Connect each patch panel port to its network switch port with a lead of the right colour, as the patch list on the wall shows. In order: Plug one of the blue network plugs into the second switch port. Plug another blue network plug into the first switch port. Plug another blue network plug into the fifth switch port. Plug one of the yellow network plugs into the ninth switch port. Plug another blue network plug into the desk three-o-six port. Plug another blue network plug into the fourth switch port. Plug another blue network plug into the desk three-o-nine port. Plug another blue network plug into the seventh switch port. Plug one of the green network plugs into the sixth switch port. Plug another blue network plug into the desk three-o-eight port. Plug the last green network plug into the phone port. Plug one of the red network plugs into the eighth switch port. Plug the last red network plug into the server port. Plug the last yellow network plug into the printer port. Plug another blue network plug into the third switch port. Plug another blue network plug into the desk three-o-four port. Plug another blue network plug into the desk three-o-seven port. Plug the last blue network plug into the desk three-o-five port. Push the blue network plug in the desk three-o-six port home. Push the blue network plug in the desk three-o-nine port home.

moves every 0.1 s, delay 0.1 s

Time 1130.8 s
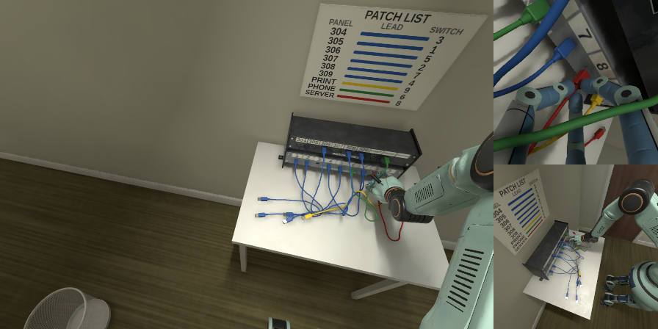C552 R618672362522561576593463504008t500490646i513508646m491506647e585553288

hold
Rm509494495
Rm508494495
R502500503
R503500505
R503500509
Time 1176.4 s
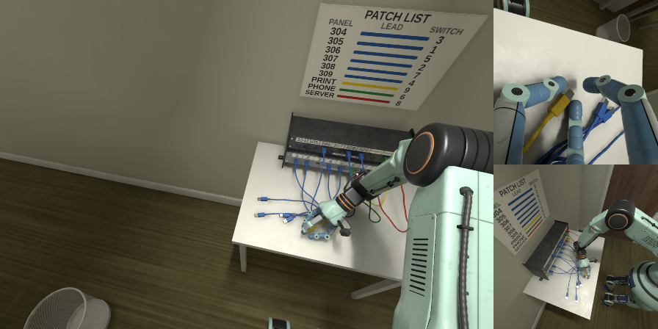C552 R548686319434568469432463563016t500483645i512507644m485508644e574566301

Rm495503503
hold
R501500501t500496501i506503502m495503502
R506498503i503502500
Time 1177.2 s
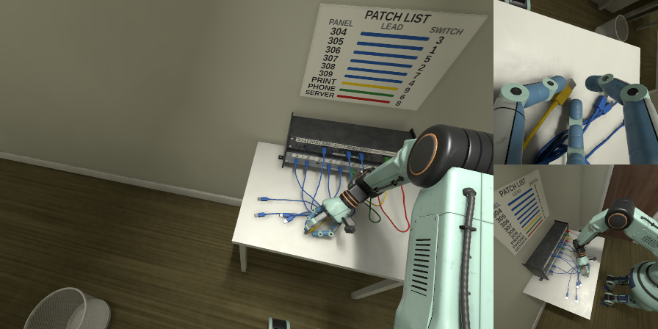C552 R552684321434568469432463563028t500478647i519511647m481511647e576567300

hold
hold
hold
R499503499500498499500
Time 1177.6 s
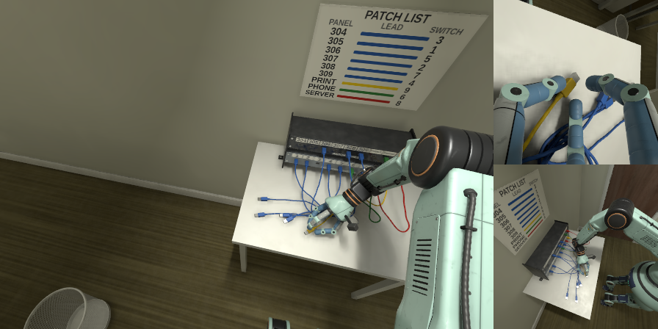C552 R553684322434568469432463563028t500478647i519511647m481511647e577567300

R498506499
R498507499
R499507499500499500500
hold
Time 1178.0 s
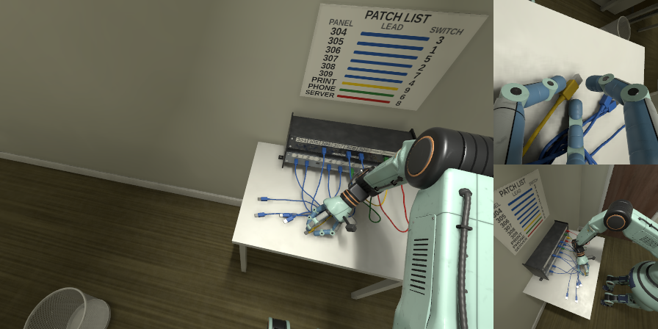C552 R552687322435569467430464562027t500479646i519511647m481511647e576569301

hold
Rt500498501
Rt500497501
Rt500503501i496497500m504497500
R500503501
R500504501t500504501m504497500
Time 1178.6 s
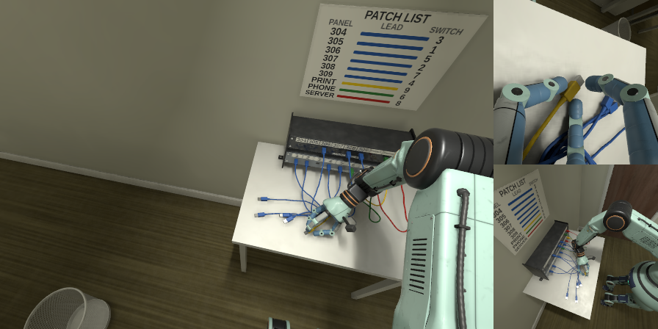C552 R553687322435569467430464561021t500483646i517510647m484509647e576569301

Rt500504501i495498500m504497500
Rt500498501i496498500m500499500
Rt500499500i498499499m502498499
Rt500502498i496497497m506495496
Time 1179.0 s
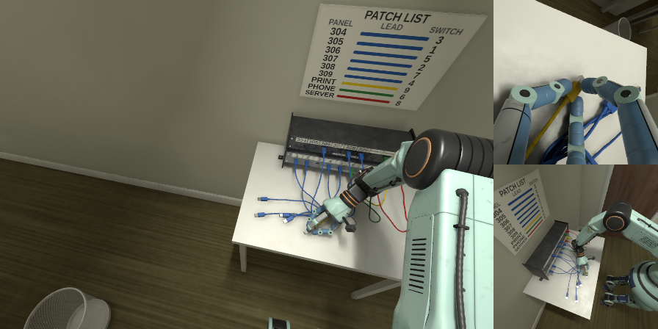C552 R553688322435569467430464561015t500486646i513507647m486509647e576569301

Rt500507497i492495495m510493494
Rt500512494i486492491m516489490
Rt500514493i485492490m518488488
Rt500511495i493496495m514488491
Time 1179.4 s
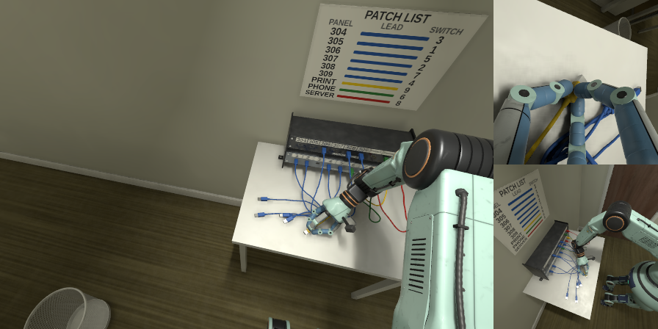C552 R552688322435569467430464561006t500488645i505503641m489509645e576570301

Rt500512494i492496495m516486489
R500499500i492495495
R500497500m516485488
R500495500t500510495i495497498m513487491
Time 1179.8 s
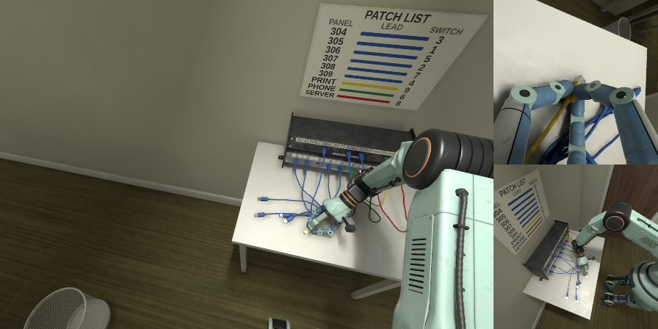C552 R552687322435569467430464561005t500488645i504502641m489509645e576569301

R500494500t500508496i499500500m510488493
R500495500i500500501
hold
Rm511488492
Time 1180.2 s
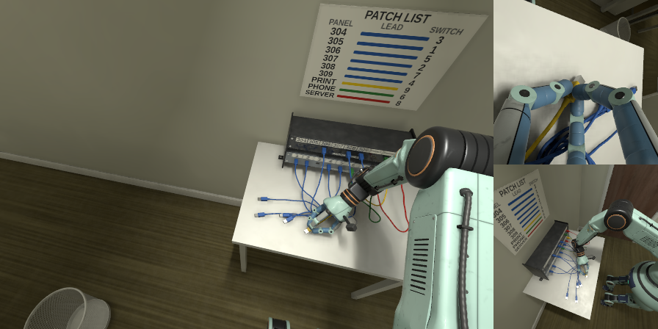C552 R552685322435569467430464561006t500487645i504502641m488509646e576568301

hold
R500499500
R502493501500501500500i499500499m510487492
R504486502500503500500
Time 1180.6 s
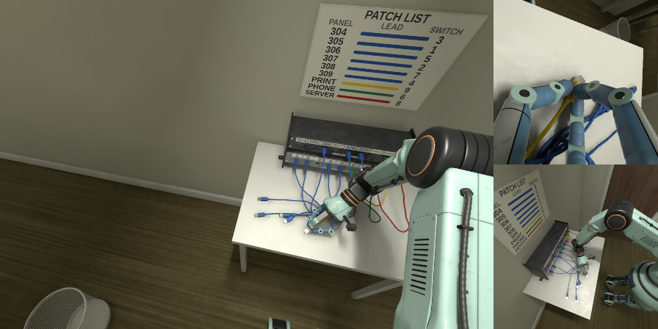C552 R553684322435569467430464562006t500487645i504502642m488509646e576567300

R507482503500511500500
R509480504500521499500
R512479505500528499500
R513478506500530499500
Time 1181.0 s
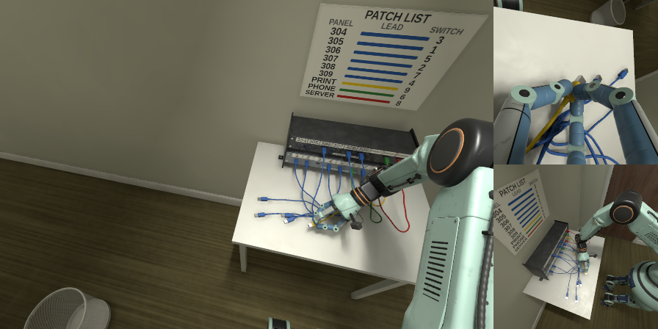C552 R556676324430570486449464578006t500487645i504502641m488508646e580557294

R514479507500531499500
R515479507500531500500t500510495m510486492
R516480507500531500500
R517480508501531499500
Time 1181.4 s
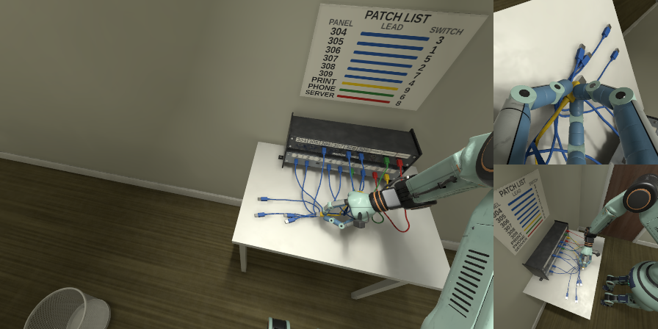C552 R563667328431570519489465593006t500487645i504502641m488508646e582545284

R517482508501528500500i500501500
R516484508500526500500
R516485509500524500500
R516485509500524500500
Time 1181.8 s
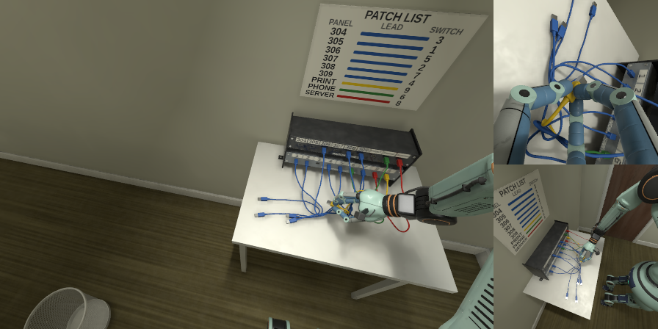C552 R570660333445571544526465590007t500487645i505503641m487508646e581537277

R516485508500524500500
R516485508500524500500
R515485508500524500500i500499501m510486492
R515485509501524500500
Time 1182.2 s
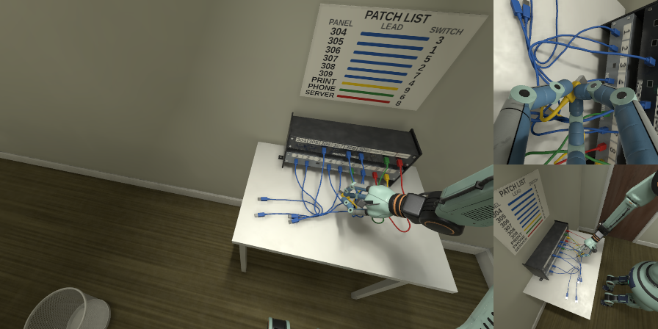C552 R578653337464571561557465575007t500487645i505504642m487508646e577530271

R515485509501523500500
R515485509500523500500t499512493i498498498m512485490
R513488507500520499500t499511494i500499499m510486492
R509491505500515499500t499512493i498498498m512485490
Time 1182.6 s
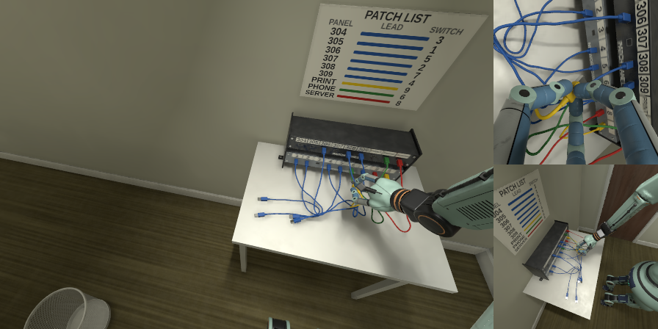C552 R585648341485570569578465552007t500487645i505503642m487508646e571525267

R505495503500508500500t499511494i501500500m510486492
hold
hold
Rm511486492
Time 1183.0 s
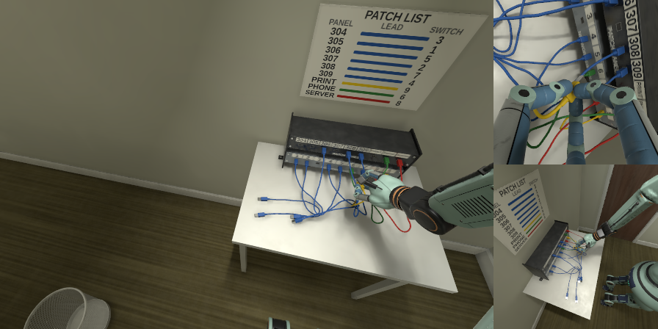C552 R586646342490570570581465546007t500487645i506503642m487508646e569524266

hold
hold
hold
hold
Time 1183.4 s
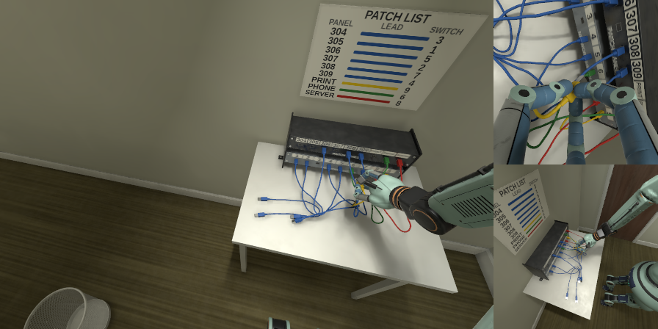C552 R586646342490570570581465546007t500487645i506503642m487508646e569524266

hold
hold
hold
hold
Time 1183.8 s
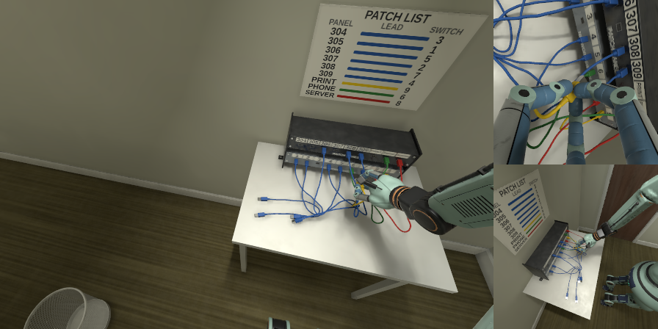C552 R586646342490570570581465547007t500487645i506503642m487508646e570524266

hold
hold
hold
hold
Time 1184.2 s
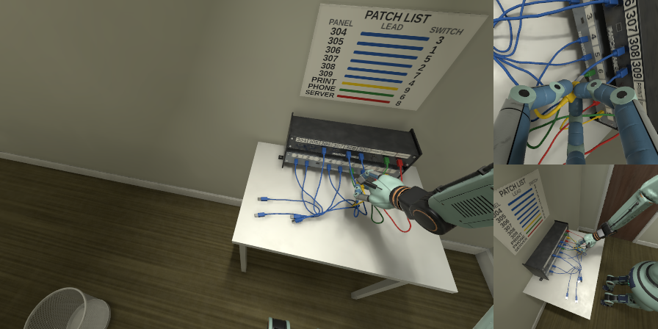C552 R586646342490570570581465547007t500487645i506503642m487508646e570524266

hold
hold
hold
hold
hold
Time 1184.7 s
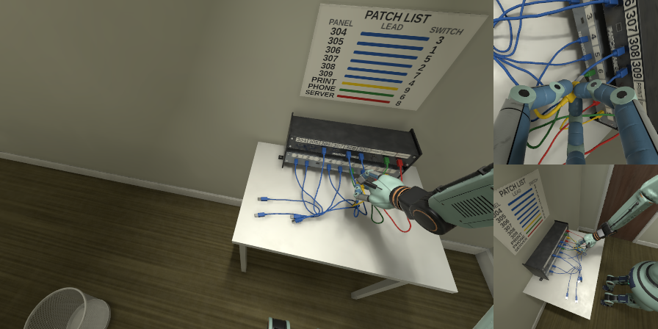C552 R586646342490570570581465547007t500487645i506503642m487508646e569524266

Rt499510495i500501501m512486491
R502500502500501500500
R507500506500504500500
R513500510500507500500
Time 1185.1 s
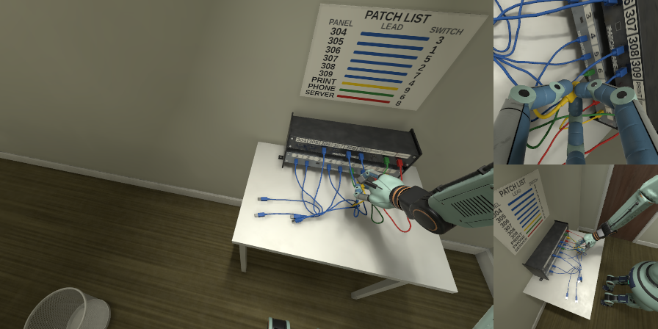C552 R588646343492570571582465544008t500487645i506504643m487508646e570524266

R517501512500509500500t499509495i496498497m512489491
R520501514500510500500t499509496i498499499m512488492
R521501517501510499500t499507496i501500500m510490493
R521502519502511499500t499509495i500499500m511488492
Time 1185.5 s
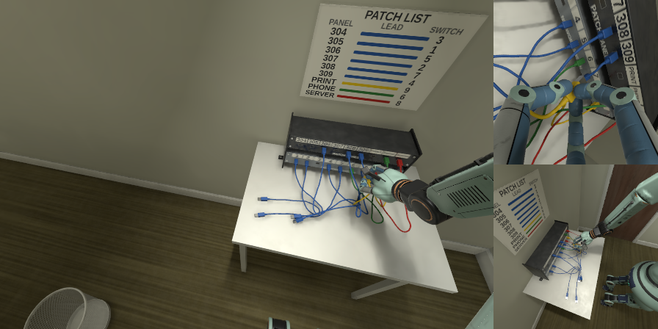C552 R596647349502570571588464533007t500487645i505503642m487508646e571527269

R522504523505512499500t499511495i498498499m513487491
R521504526507512499500t499512494i494497497m515486490
R518504526506509499500t499514493i492496495m516485488
R514503524505506499500t499514492m517485487
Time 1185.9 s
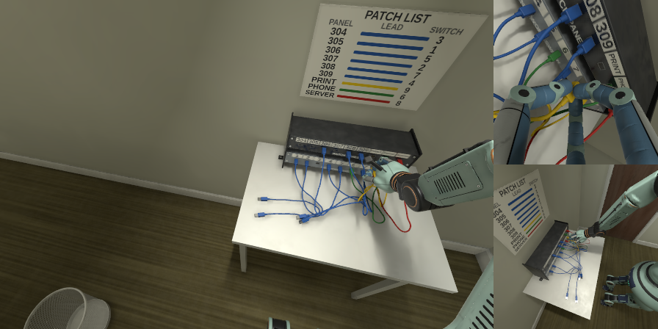C552 R605649359514565575591462516006t500487645i504502641m487507646e573532275

R509501520t499511494i499499499m513487491
R504500514t499510495i501501501m512488492
Rt499510495i502501501
Rt499511495
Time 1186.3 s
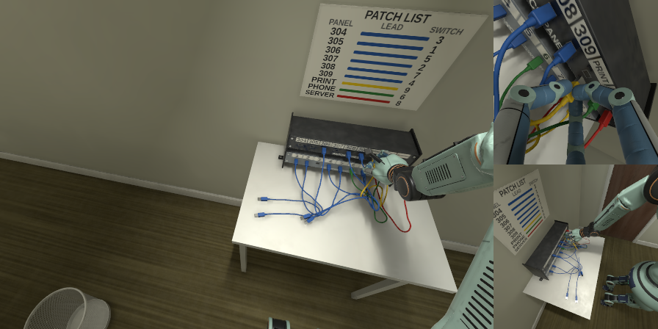C552 R607649366516563576591461512006t500487645i504502641m487507646e574535279

R500499500
hold
Rt499509495i499499499m511490492
Rt499507497i501501501m508492495
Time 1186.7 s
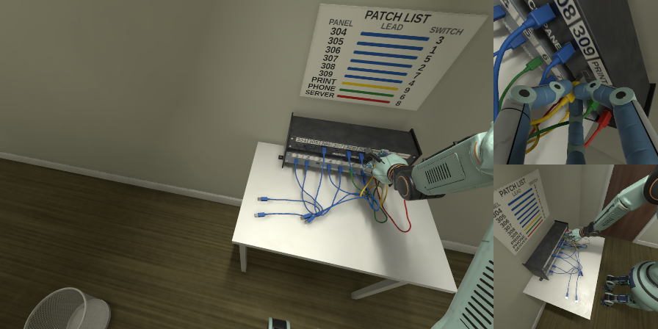C552 R607649366516563576591461512007t500487646i505503641m487508646e574535279

R500500501499501499500t499506497i504502502m507491495
R501500503496502497500t499508496i502501501m509490494
R501500505493502495500t499507497m508491495
R501500505492502494500
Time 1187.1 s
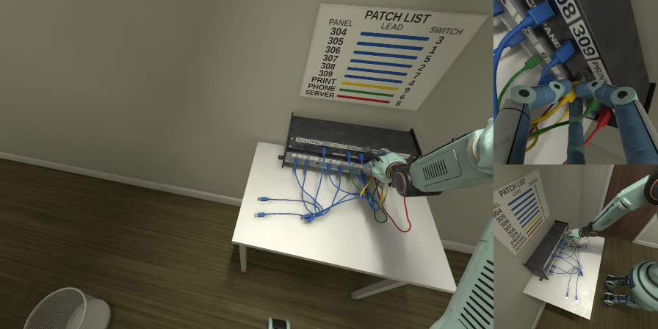C552 R608649367520566572590458513009t500486646i507504643m487508646e572535279

R500500504494501495500t499508496i498499499m509491494
R499500503497501497500t499509495i496498498m511490493
Rt499507497i499500500m509492495
hold
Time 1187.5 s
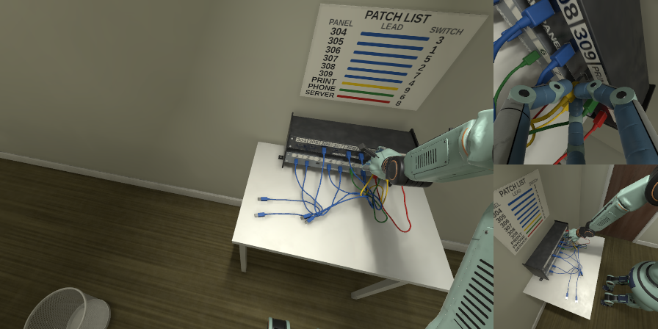C552 R608649368525569568588454514007t500487645i505503642m487508646e570535280

Rt499508496i502501501m509490494
Rt499507496i501500500m508492494
Rm508492495
R501500500
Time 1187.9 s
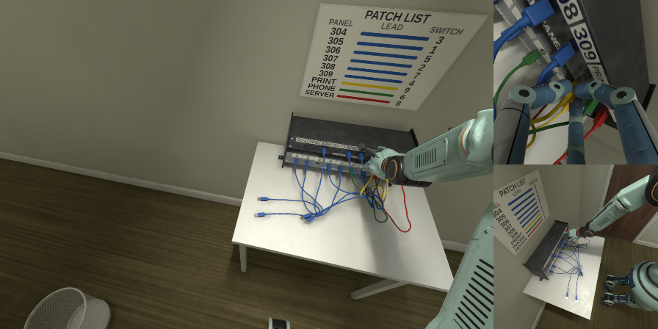C552 R608649368525569568588454514008t500487645i506503642m487508646e570535280

R501500502
R501500503
R501500504
R501500504
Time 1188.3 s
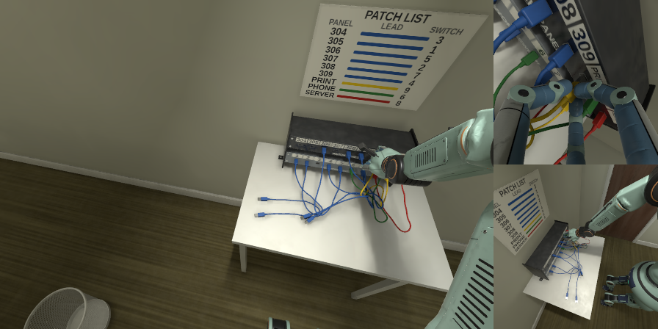C552 R608649369525569568588455514008t500486645i506503642m487508646e571535280

Rt499508497i499500500m509491495
Rt499509496i497499499m511491494
Rt499511495i495498497m513490492
Rt499512494i495497497m514489491
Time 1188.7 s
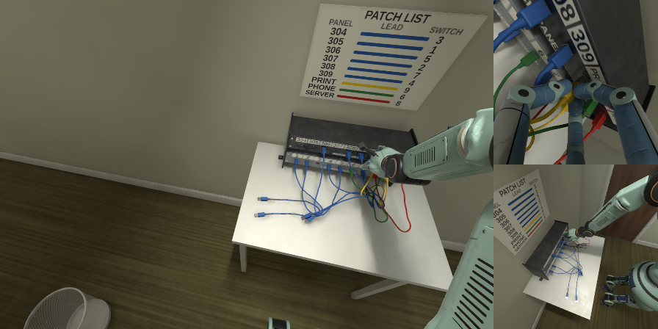C552 R608649369525569568588455514007t500486646i505503642m487507646e571535280

R501500501t499514492i493495495m516487489
R500500499t499515492i493495495m517486489
R500501498t499515492i494496496
R499501498t499511494i501500500m512489492
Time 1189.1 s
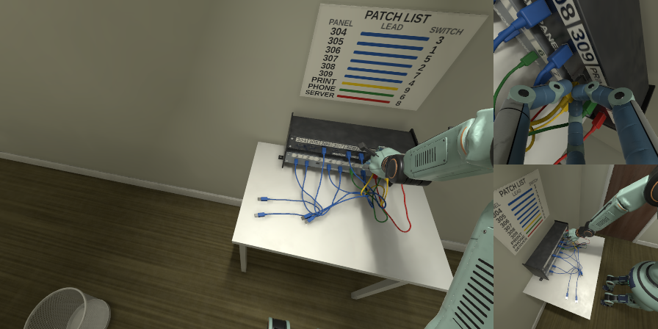C552 R608649368525569568588454514005t500486645i503501640m487507646e571535280

Rt499511494i502501501
R499500499t499511494
Rt499511494
hold
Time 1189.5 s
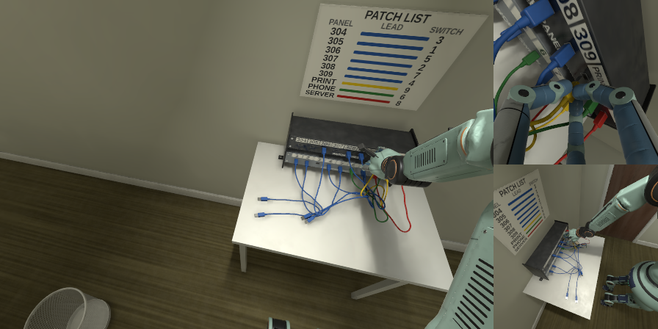C552 R608649368525569568588454514006t500487645i504502641m487508646e570535280

hold
R501499500503498505500
R502499500507497509500
R502500499505498507500t499511494i499499499m512488491
